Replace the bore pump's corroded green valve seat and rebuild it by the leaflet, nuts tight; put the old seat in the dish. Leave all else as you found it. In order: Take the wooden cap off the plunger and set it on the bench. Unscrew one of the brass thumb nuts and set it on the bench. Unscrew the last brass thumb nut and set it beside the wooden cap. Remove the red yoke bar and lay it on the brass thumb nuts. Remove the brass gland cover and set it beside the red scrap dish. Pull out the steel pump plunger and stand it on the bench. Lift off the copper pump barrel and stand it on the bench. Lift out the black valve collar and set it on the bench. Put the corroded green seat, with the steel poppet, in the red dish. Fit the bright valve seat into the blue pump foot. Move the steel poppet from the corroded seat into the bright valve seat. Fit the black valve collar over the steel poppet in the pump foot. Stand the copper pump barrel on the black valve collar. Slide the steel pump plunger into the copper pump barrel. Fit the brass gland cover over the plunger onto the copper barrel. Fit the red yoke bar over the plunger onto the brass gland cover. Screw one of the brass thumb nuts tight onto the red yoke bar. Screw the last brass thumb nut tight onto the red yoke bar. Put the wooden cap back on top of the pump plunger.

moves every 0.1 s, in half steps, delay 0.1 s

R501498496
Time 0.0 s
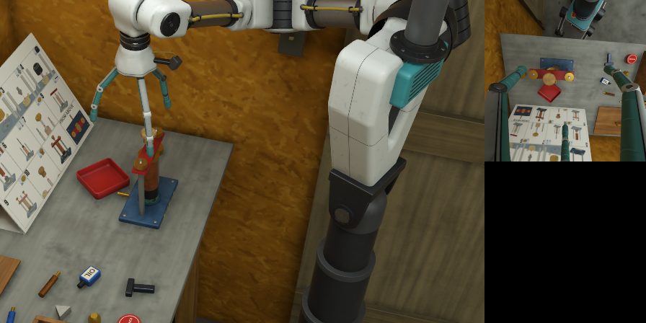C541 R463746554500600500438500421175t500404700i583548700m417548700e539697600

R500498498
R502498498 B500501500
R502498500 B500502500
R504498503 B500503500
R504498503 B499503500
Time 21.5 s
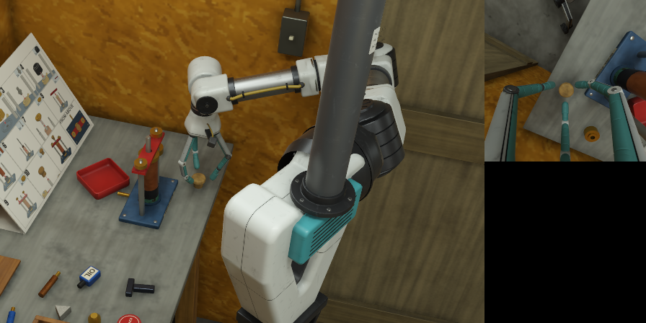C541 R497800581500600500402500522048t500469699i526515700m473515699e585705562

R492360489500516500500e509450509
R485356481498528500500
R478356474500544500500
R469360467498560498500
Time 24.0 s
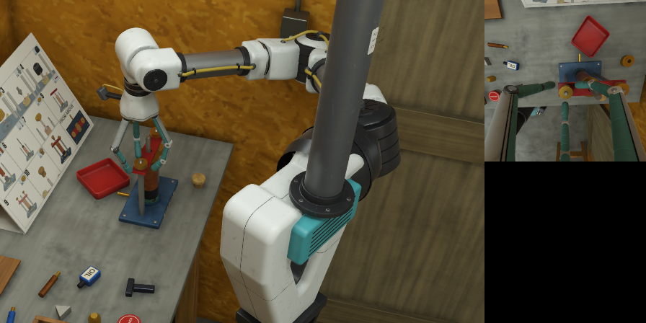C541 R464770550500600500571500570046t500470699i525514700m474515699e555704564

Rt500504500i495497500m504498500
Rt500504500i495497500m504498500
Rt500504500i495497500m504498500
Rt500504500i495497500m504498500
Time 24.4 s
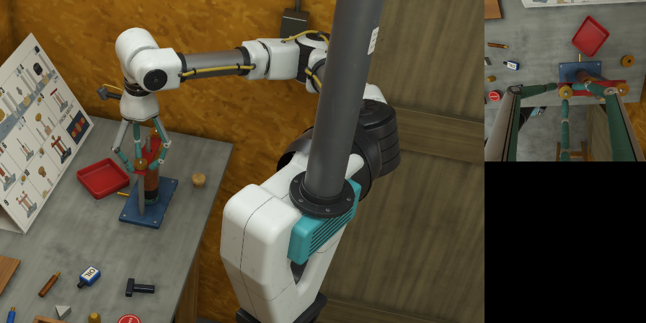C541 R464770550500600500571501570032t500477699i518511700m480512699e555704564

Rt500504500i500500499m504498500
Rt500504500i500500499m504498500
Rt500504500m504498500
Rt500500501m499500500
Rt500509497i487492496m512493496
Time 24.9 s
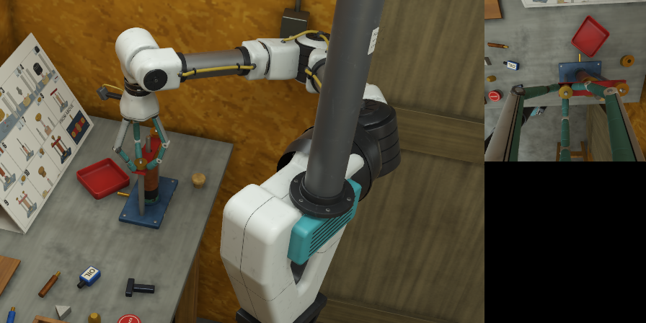C541 R464770550500600500571501570025t500482699i518510699m484509699e555704564

Rt500519493i474485490m525485490
Rt500519492i474485489m525485489
Rt500517494i476486490m524487490
Ri477485490
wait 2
R500496498502494500500
R500496498502488500500
R498496498500474500500
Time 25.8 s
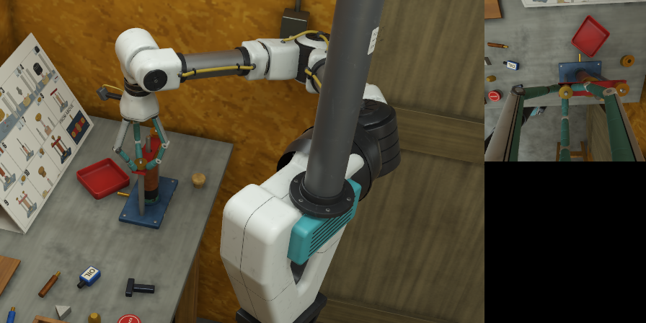C541 R464770550500600500570500571024t500483698i517511699m484508699e555704564

R498496498500460500500i477484490m524489490
R498496498500440500500
R500496498500420500500
R500496498500396500500t500519493i475482488m530490488
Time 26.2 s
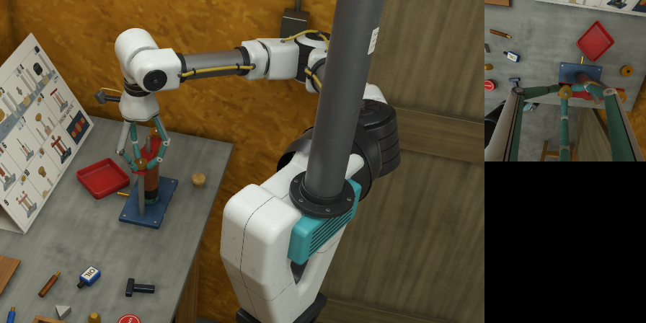C541 R464770550500600500551500586024t500483698i516510699m483507699e555704564

R500496498500378500500t500522492i472480486m533488486e503482505
R498496498500366500500t500524491i468479485m536486484
R498496498500362500500
R498496498500360500500
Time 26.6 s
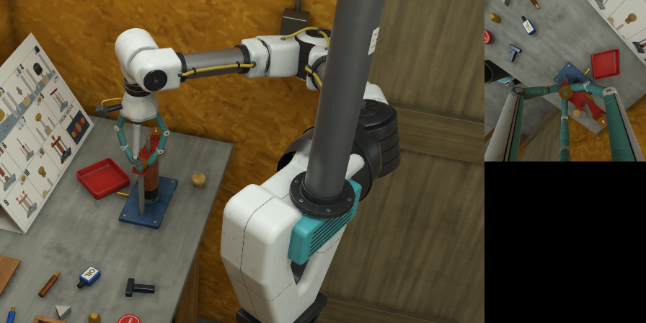C541 R465770550500600500485500599023t500483698i517509699m484508699e555701565

R498496498500358500500m536487484
R498494498500358500500e504488503
R497494495500358500500
R497496495500358500500
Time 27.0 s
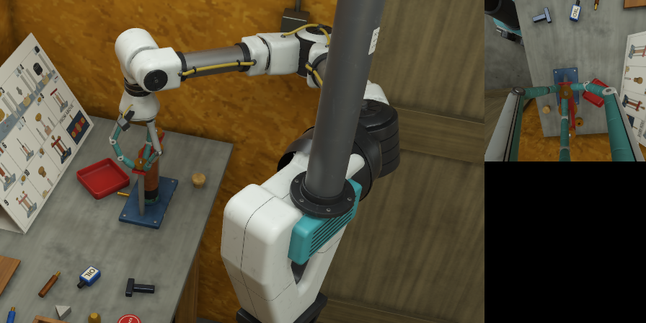C541 R465770551500600500419500559023t500483698i517508699m484508699e555700565

R497496495500358500500i467482485e504486503
R497496493500358500500
R497494493500358500500
R497494493498358500500m537488483
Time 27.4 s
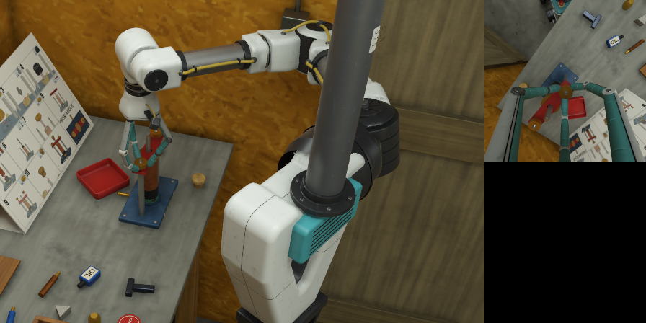C541 R465770551500600501401500483023t500483698i517508699m484508699e555698565

R499494494498358500500e504488503
R499496492500360500500
R499496492500360500500i466483484m536487484
R499494492500358500500e504488503
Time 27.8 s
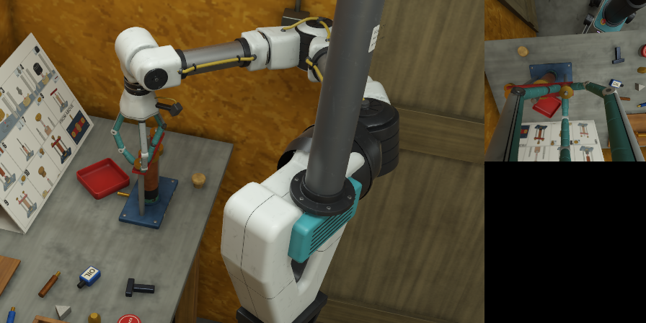C541 R464770551500600500443500418023t500483698i518508699m485509699e555696565

R501494492500358500500e504486503
R501494492500358500500e504486503
R501496492500358500500i465484484e504486503
R501496492500358500500
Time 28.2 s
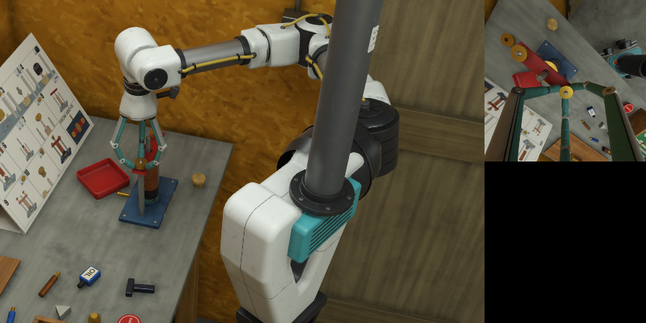C541 R464770551500600500529500404023t500483698i518508699m485508699e554694566

R503496492500358500500
R503494494500358500500
R503494494500358500500
R503494494500358500500e504486503
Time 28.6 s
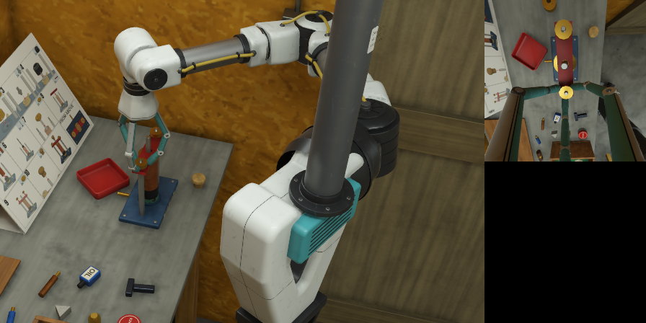C541 R464770551500600500589500454023t500483698i517509699m485509699e554693566

R503496496500366500500
R503496496500404500500
R503496496500446500500
Rt500522492i465484484m537487483
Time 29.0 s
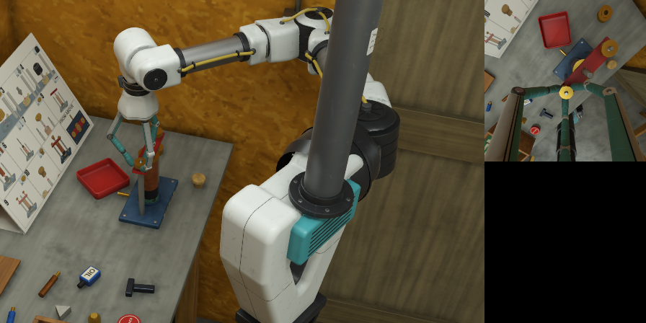C541 R464770550500600500600500510023t500484698i517509699m485509699e554691566

hold
Rt500519493i468486486m534489485
Rt500522492i464484484m537487483
R502494498502502500500t500511496i481492493m519493493
R502494498502506500500t500501500i500499500m500500501
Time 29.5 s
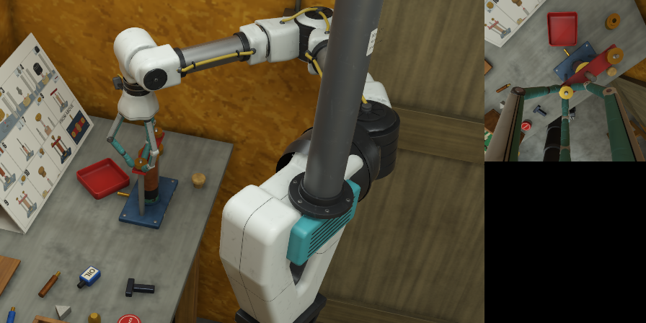C541 R464770550500600500599500515023t500484698i517509699m485509699e554691566

R502496498500520500500t500499500i501500500m499500500
R502496498500540500500t500499500i501501500m499501500
R503494496500570500500t500499499i501501500m499501499
R501490496500598500500t500499500i502502500
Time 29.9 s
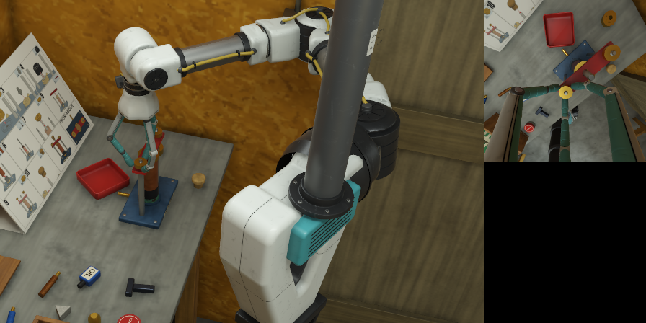C541 R464770551500600500600500501028t500480698i519510699m482510699e555692566

R501486496500620500500t500498500m498502500
R501484496500632500500t500498500m498501500e502498500
R501486496500636500500
R499490496500636500500t500499500m498501500
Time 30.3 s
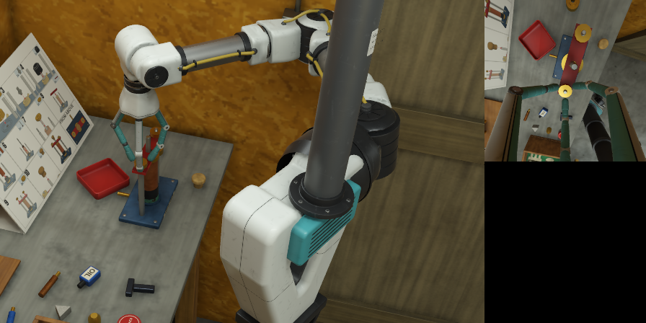C541 R464768550500600500579500439033t500478698i521512699m480511699e555692566

R499494496500636500500t500498501
R501498496500638500500t500497501i501501500m498501500
R500498498500638500500
R500498498500638500500e502508498
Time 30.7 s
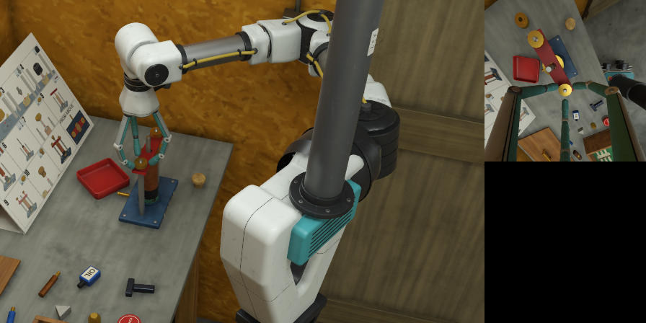C541 R464767550499600500505500400037t500475699i522512699m478512699e555694566

R500498498500638498500
R499498496500638498500
R499498496500638500500e502504500
R501496496500636500500
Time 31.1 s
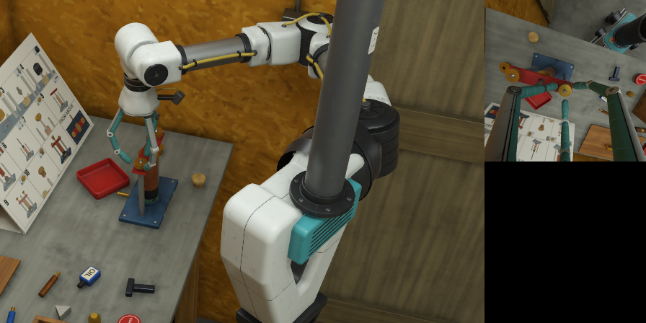C541 R464767550500600500441500420038t500475699i522513699m478512699e555695566

R502496498500636500500
R500496498500638500500
R500498498500638500500
R501498496500638500500
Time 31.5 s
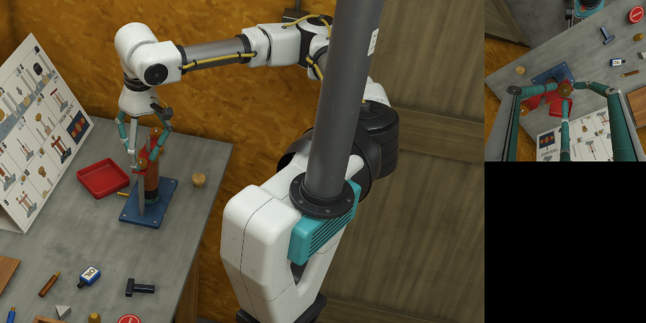C541 R464767550500600500400500494038t500475699i522513699m478512699e555696566

R501498496500638500500e504508499
R501498496500638500500
R501498496500638500500
R501498496500636500500
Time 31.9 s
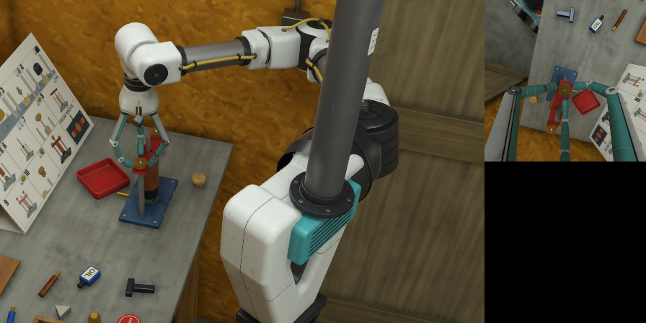C541 R464767550500600500419500558038t500475699i522513699m478512699e555698565

R500498498500636500500e502508498
R500498498500636500500
R500500498502638500500
R501504496500638500500
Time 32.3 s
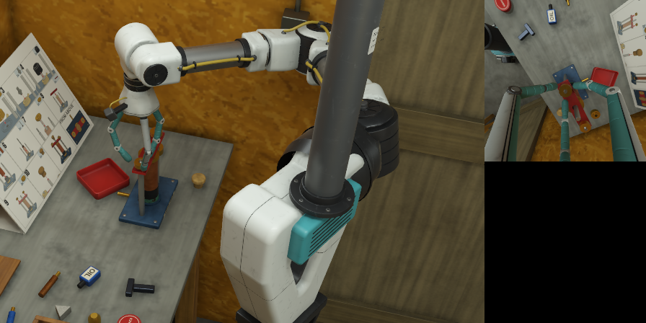C541 R464767550500600500482500598038t500475699i522513699m478512699e555699565

R501508496500638500500
R501510496500638500500e503516496
R501510496500614500500e502510498
R500506498502574500500
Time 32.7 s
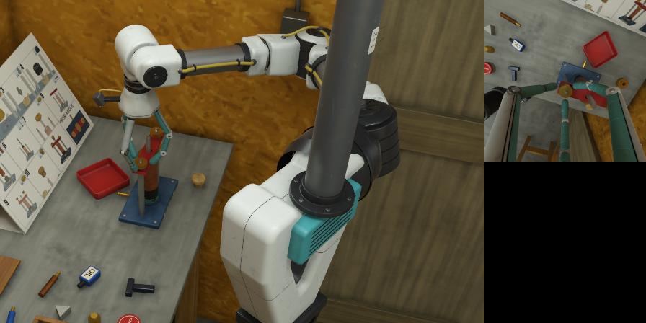C541 R464769550500600500557500582038t500475699i522513699m478512699e555702564

R500502498
hold
R501496496500502500500
hold
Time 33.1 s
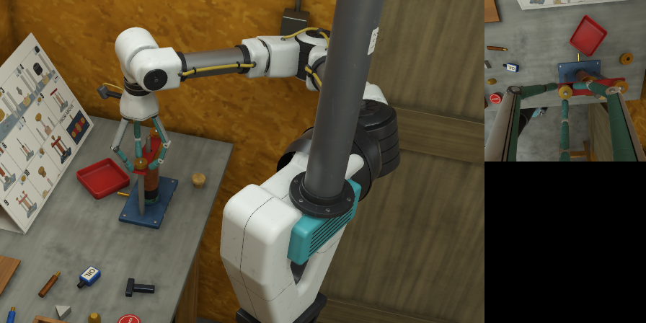C541 R464770550500600500574500567038t500475699i522513699m478512699e555703564

Rt500502500i498499500m502499500
Rt500504500i496498500m504498500
R500498498500496500500i496498500
R500498498500490500500t500504500i496498500m504498500
R500498498500482500500t500504500i496498500m504498500
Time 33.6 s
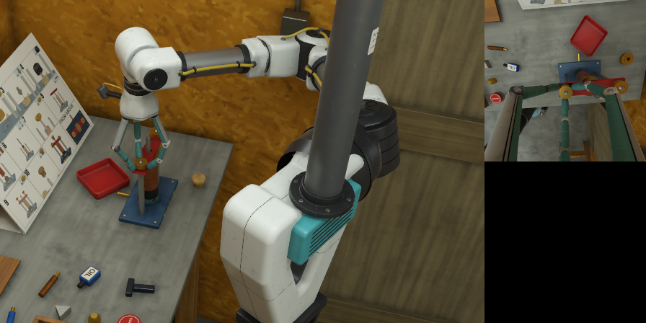C541 R464770550500600500572500569029t500479699i518511699m482510699e555702564

R501498496500466500500t500504500i496498500
R501498496500444500500t500503499i495497498m505497498
R501498496500412500500t500513495i482489492m518490493
R499498496500384500500t500523491i471481486m530484487
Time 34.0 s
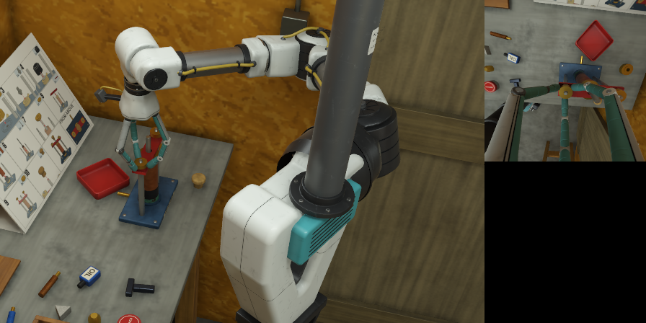C541 R464770550500600500550500586025t500482699i516511699m483508699e555702564

R499496496500364500500t500525490i467478484m534483485e502486502
R499496496500356500500i468478484
R500496498500354500500m534483484
R500496498500352500500i469478484e503482505
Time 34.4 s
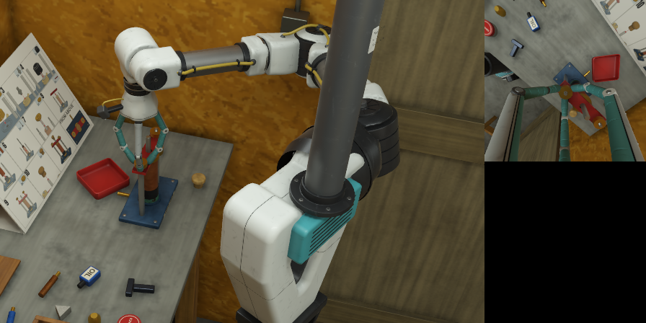C541 R464770550500600500475500597023t500483698i515511699m484508699e555700565

R498496498500352500500m534484484
R499496496500352500500
R499496496500352500500
R499496496500352500500i470477484m535485484
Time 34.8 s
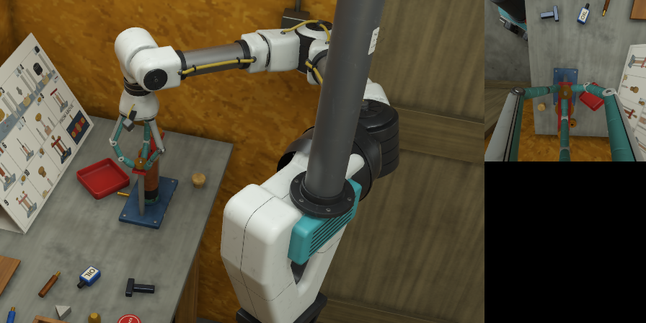C541 R465770551500600500411500546023t500483698i515511699m484508699e555698565

R499496496500352500500e504486503
R499496496500352500500
R499496496500352500500
R499496494500352500500
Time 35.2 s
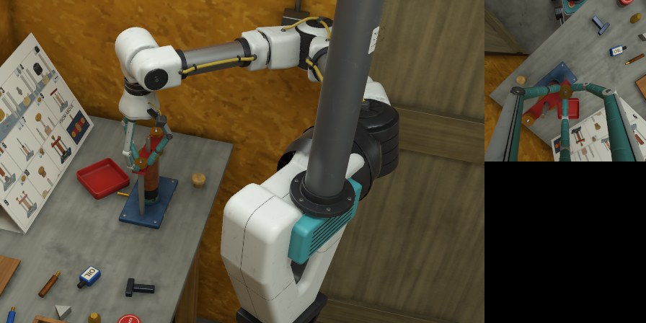C541 R464770551500600500406500466023t500483698i516509699m485509698e555696566

R499496494500352500500
R499496494500352500500e502486502
R499496494500352500500
R501496494500352500500
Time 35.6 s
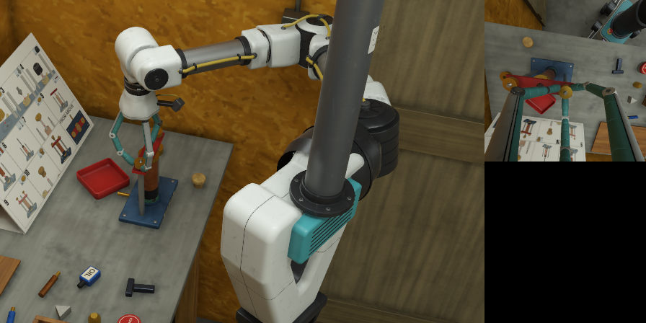C541 R464770551500600500462500407023t500483698i516509699m485509698e555694566

R501494494500352500500
R501496494500352500500i468480484m532484485
R501496494500352500500e502486502
R501496494500352500500
